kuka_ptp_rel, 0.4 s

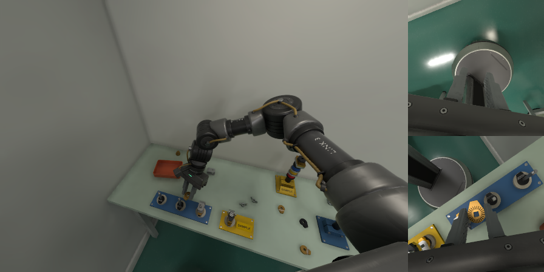R joints 86 13 -111 91 -52 15 -140, 450 -16 140, -28 34 -90, 77 64 0, 27. L joints -32 16 -17 135 21 -100 -147, 190 260 19, 0 0 -100, 50 -87 0, 30. Torso joints 825. Base. Camera 132 -18 747, 73 -15 -67, -21 -98 0

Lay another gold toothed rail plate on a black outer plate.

R: PTP_REL {A1 -0.61, A2 -14.02, A3 -8.65, A4 -19.83, A5 -0.59, A6 13.35, A7 -21.13}
R: GRIP(0.0)
L: PTP_REL {A1 0.13, A2 0.14, A3 -0.26, A4 0.01, A5 -0.44, A6 -0.09, A7 0.72}
